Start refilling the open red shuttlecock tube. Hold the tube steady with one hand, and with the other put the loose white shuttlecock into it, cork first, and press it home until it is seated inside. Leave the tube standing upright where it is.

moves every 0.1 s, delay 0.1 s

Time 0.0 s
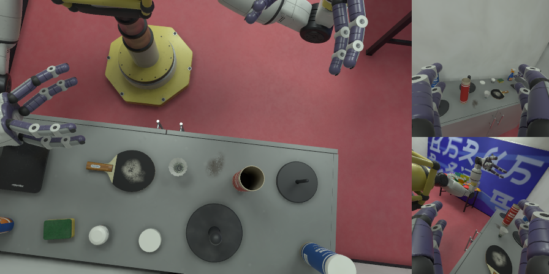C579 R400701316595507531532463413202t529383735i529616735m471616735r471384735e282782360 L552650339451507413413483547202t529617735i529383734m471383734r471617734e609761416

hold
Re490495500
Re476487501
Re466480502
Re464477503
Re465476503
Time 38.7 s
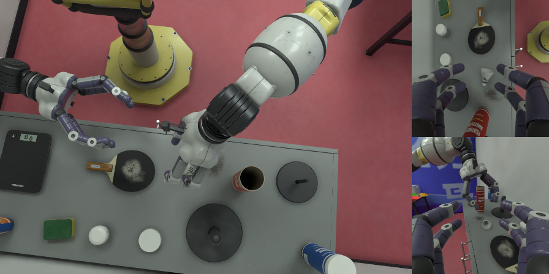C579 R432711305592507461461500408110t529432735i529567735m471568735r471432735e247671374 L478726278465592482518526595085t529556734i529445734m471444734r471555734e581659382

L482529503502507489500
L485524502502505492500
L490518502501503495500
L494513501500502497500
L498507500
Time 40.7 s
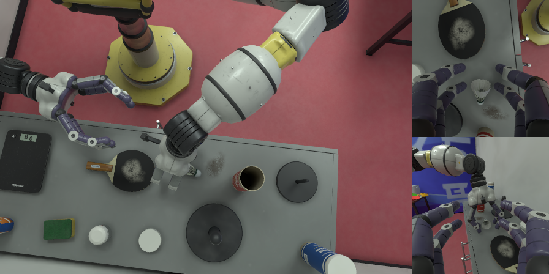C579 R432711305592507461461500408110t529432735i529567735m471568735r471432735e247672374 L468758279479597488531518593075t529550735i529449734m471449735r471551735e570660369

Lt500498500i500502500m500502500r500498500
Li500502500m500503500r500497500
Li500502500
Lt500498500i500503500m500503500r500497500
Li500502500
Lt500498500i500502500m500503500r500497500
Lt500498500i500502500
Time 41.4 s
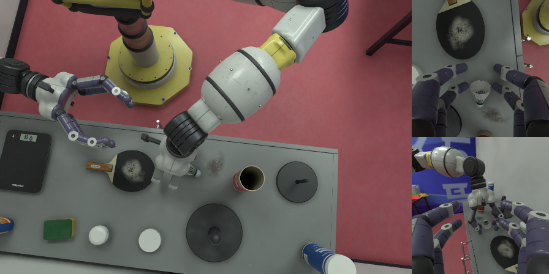C579 R431711305592507461461500408110t529432735i529567735m471568735r471432735e247672374 L468759279479597488531519593068t529547735i529454734m471454735r471546735e570661369

Lt500498500i500503500m500503500r500497500
Lt500498500
Lt500498500i500502500m500503500r500497500
Lt500498499i500502499m500503499
Lm500503499r500497499
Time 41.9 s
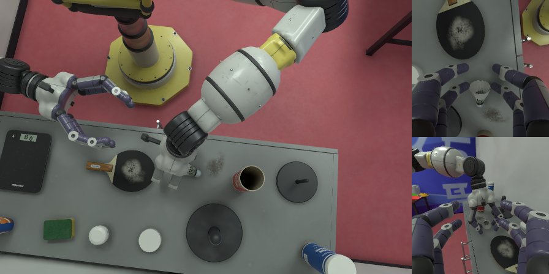C579 R431711305592507461461500408110t529432735i529567735m471568735r471432735e247672374 L468759279479597488531519593061t529543734i529457734m471457735r471543735e570661369

Lt500499500i500502500
hold
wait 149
L500498500
L501495500
L501488500500499501500
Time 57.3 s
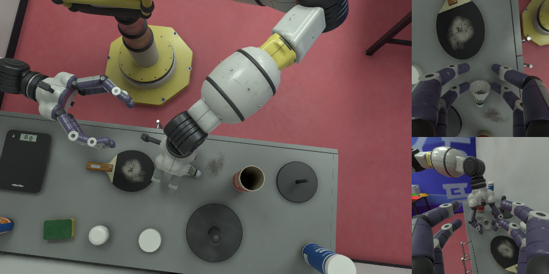C579 R432711305592507461461500408110t529432735i529567735m471568735r471432735e247672374 L468758279479597488531519593058t529542734i529459734m471457734r471543734e571660370

L502481500
L504473500499498503500
L505467499499496505500
L507463499499494508500e518504517
L507462499498493510500e523508520
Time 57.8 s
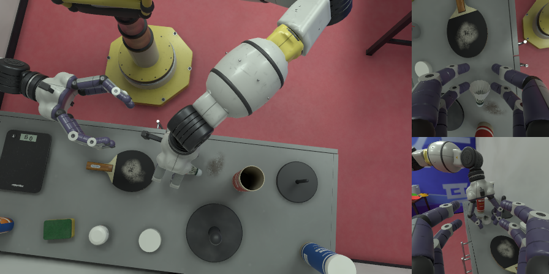C579 R432711305592507461461500408110t529432735i529567735m471568735r471432735e247672374 L470746278474595485525521594058t529542734i529459734m471457734r471543734e575659376

L509468499498492511500
L508474499498493510500
L505482499498495508500
L503489500499497505500
L501495500500498503500
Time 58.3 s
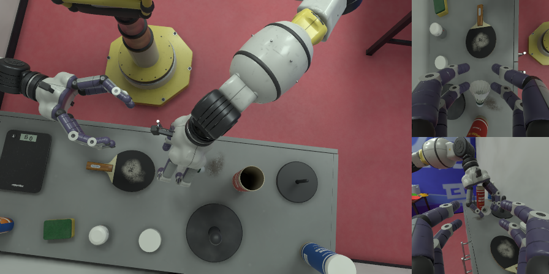C579 R432711305592507461461500408110t529432735i529567735m471568735r471432735e247672374 L473731278461589478510528596058t529542734i529459734m471457734r471543734e585663384

hold
hold
L500500500
hold
L501498500
L502496499499499502500
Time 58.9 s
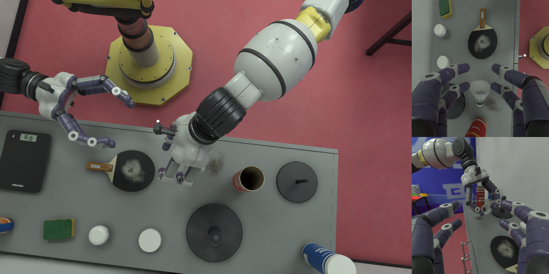C579 R432711305592507461461500408110t529432735i529567735m471568735r471432735e247672374 L473730278460589478508528596058t529542734i529459734m471457734r471543734e585664384

L504491499499497504500
L507486499498495506500
R502500500 L509480499498494508500
R506501498 L513474499497492511500
R513502495 L516469498496491514500
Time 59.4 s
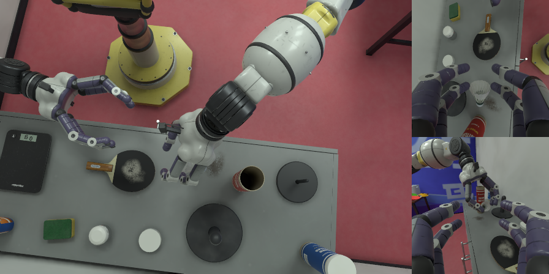C579 R432711305592507461461500408110t529432735i529567735m471568735r471432735e248671373 L476723277453584472498531595058t529542734i529459734m471457734r471543734e592668391

R521504491 L518468498496490515500
R529506487 L519468497497490515500
R538508483 L520468497497490515500
R544510481 L521469497496490515500e522530523
R549513480 L523469496496489516500
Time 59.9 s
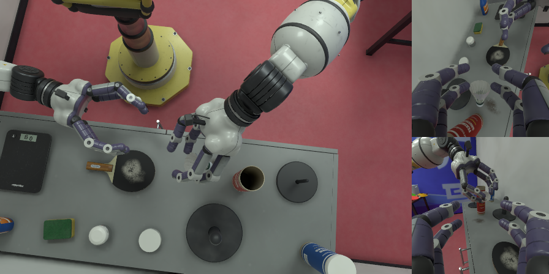C579 R446714299592507461461500408110t529432735i529567735m471568735r471432735e264673363 L485705275440568457472532590058t529542734i529459734m471457734r471543734e603679404

R550514479 L524471496496490516500
R549515479 L524472496496490516500
R549515479 L525474496496490515500
R549515479 L526475495496489515500
R549515479 L527477495496489515500
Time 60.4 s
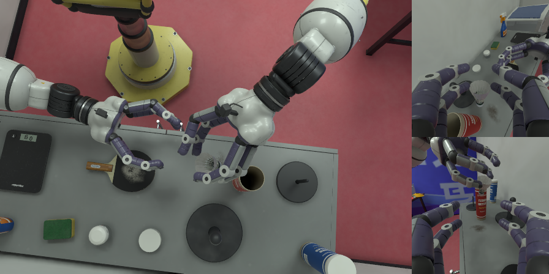C579 R473721288592507462462500408110t529432735i529567735m471568735r471432735e290680351 L497689272435548442447526581058t529542734i529459734m471457734r471543734e611693414

R548517479500502500500 L528478495495489516500
R549518479 L531481494495490516500
R546517480e549520491 L532485494496490515500
R542515482e546521493 L533486493496490514500
R536513485 L536489492496490514500
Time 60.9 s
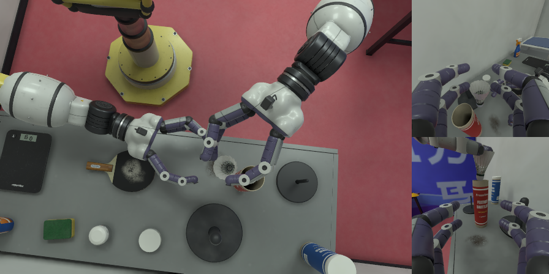C579 R496729277592507462462500408110t529432735i529567735m471568735r471432735e311690345 L511679268437529428429515569058t529542734i529459734m471457734r471543734e616706421

R528510488 L536492492496491513500
R518508492 L532496493496492511500
R510504495 L526497494497493508500
R504501498 L519499496498496505500
R501500499 L512500497499497503500
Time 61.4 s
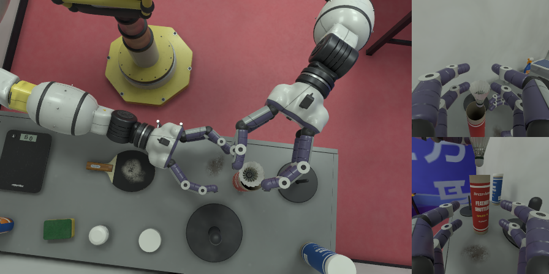C579 R509734272592507461461500408110t529432735i529567735m471568735r471432735e325699343 L529673264444512418417502556058t529542734i529459734m471457734r471543734e618721428

hold
hold
L500500500
hold
hold
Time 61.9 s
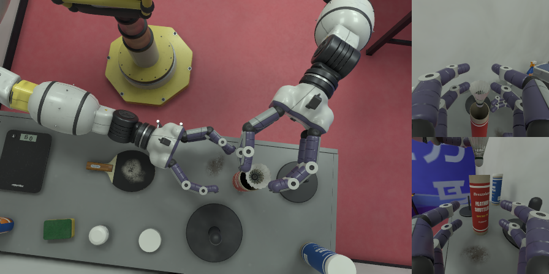C579 R509734272592507460460500408110t529432735i529567735m471568735r471432735e325698344 L532673263445510417416500555058t529542734i529459734m471457734r471543734e618722428

hold
R503502499t500505500i500495500m500495500r500505500
R507503497
R513506494t500505500r500505500
R518507492t500502499i500497499m500497499r500503499
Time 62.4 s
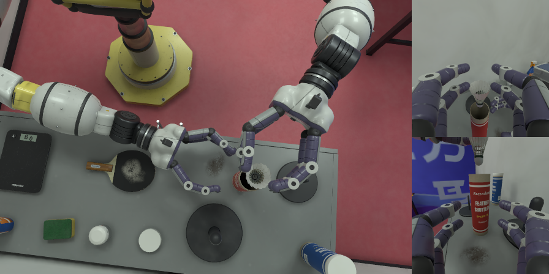C579 R512735270592507460460500408101t529437735i529563735m471564735r471437735e328700343 L532673263446510417416500555058t529542734i529459734m471457734r471543734e618722428

R521509492t500505499i500492499m500492499r500508499
R522509491t500501500i500499500m500499500r500501500
R522510491t500499500
R521509491
R517508493t500499500r500498500
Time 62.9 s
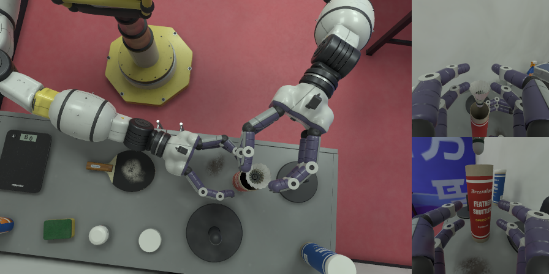C579 R522740266592508461461500408096t529439734i529560735m471561735r471440735e337710343 L532674263446511417416500555058t529542734i529459734m471457734r471543734e618722428

R514505494499501500500t500505500i500495500m500495500r500505500
R510505495
R507503497t500505500i500495500m500495500
Rt500505500i500495500m500495500r500505500
Rt500505500i500495500m500495500r500505500
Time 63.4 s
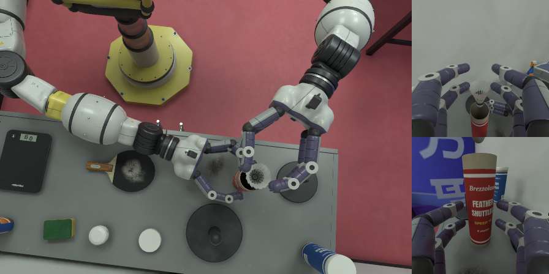C579 R528742263592507461461499408085t529445734i529555735m471556735r471444735e345717344 L532673263445510417416500555058t529542734i529459734m471457734r471543734e618722428

Rt500505500i500495500m500495500r500505500
Rt500505500i500495500m500495500r500505500
R501500500t500505500i500495500m500495500r500505500
Rt500505500i500495500m500495500r500505500
Rt500505500i500495500m500495500r500505500
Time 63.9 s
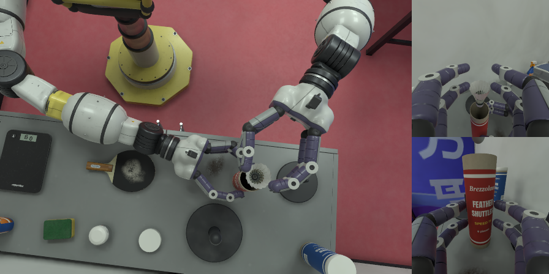C579 R528742263591507460460499408070t529452735i529548735m471548735r471452735e345717344 L532673263445510417416500555058t529542734i529459734m471457734r471543734e618722428

Rt500499500i500499500m500495500r500505500
Rt500501499i500497499m500498499r500502499
Rt500505499i500493498m500494498r500506498
Rt500507499i500491498m500492498r500509498
hold
L500502500
L500505500
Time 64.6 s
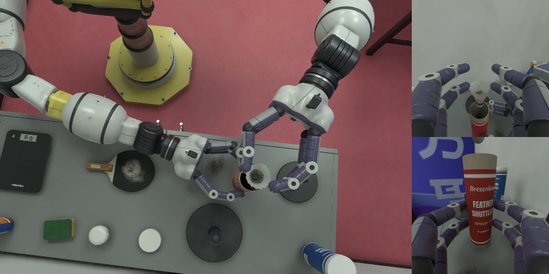C579 R528742263591507460460499408067t529454734i529547734m471546734r471454734e345717344 L532674263445510417416500555058t529542734i529459734m471457734r471543734e618722428

L501510500499500500500
L501516500499500501500
L501521500499500501500
L501523500498500501500
L500524500
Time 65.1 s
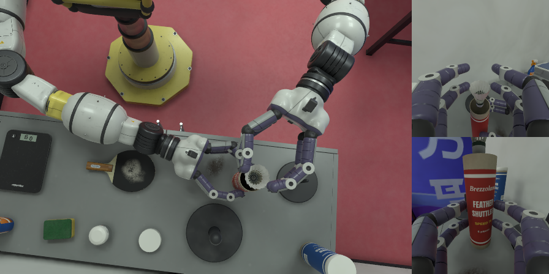C579 R528742263591507460460499408067t529454734i529547734m471546734r471454734e345717344 L532682263446508416416501555058t529542734i529459734m471457734r471543734e618728431

L500524500e500510506
L500520500e500508506
L500519500e500506505
L500516500
L500516500
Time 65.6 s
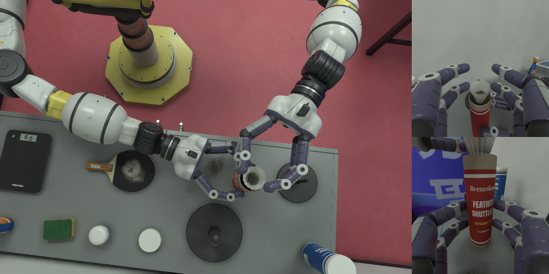C579 R528742263591507460460499408067t529454734i529547734m471546734r471454734e345717344 L532693263446508416416501555058t529542734i529459734m471457734r471543734e618733434

L501511500
L500508500
L500504500
hold
hold
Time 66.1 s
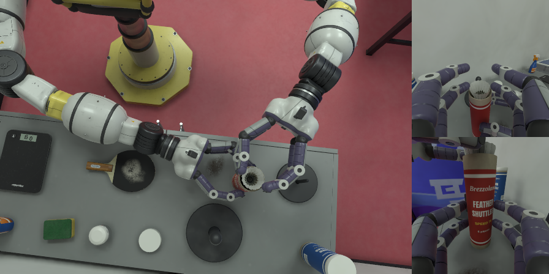C579 R528742263591507460460499408067t529454734i529547734m471546734r471454734e345717344 L532697263445507417416501555058t529542734i529459734m471457734r471543734e618735435

hold
hold
L500500500
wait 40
Lt500505501i500495501m500498501r500502501
Lt500526506i500475505m500480504r500520504
Lt500559504i500443504m500454506r500546506
Lt500560499i500440500m500441501r500559501
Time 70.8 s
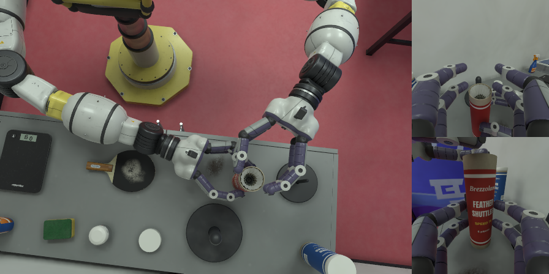C579 R528742263591507460460499408067t529454734i529547734m471546734r471454734e345717344 L532697263445508417416501555116t529573741i529432740m471436739r471564739e618735435

Lt500540495i500457496m500455497r500545497
Lt500517496i500476495m500472494r500528494
Lt500508498m500485496r500515496
Lt500503500
Lt500502499
